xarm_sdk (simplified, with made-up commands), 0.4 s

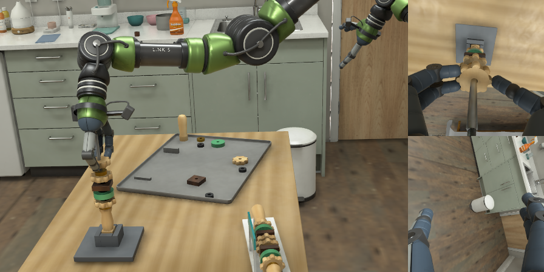R 496 -230 241, 83 -12 -54, 38 -58 72, 126, tips 0 -75 146, 12 74 147, -12 74 147. L 315 855 202, 0 0 -100, -70 71 0, 39, tips 0 29 130, 12 -27 130, -12 -27 130. Base. Camera -695 1393 675, 72 -59 -35, -65 -76 -6
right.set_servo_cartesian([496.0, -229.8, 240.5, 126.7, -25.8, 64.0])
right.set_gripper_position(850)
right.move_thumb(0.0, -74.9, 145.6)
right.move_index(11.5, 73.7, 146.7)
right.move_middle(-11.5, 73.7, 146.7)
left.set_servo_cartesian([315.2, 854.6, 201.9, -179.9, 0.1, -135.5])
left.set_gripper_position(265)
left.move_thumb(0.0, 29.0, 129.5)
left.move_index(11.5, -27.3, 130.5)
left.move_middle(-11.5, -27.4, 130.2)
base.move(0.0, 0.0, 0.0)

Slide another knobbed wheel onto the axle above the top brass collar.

right.set_servo_cartesian([496.1, -230.0, 240.4, 126.8, -25.9, 63.9])
right.move_thumb(0.0, -74.8, 145.6)
right.move_index(11.5, 73.6, 146.7)
right.move_middle(-11.5, 73.6, 146.7)
left.set_servo_cartesian([315.6, 854.6, 199.4, -180.0, 0.2, -135.5])
left.set_gripper_position(329)
left.move_thumb(0.0, 34.3, 131.6)
left.move_index(11.5, -32.6, 132.6)
left.move_middle(-11.5, -32.7, 132.5)
base.move(0.0, -0.1, 0.0)
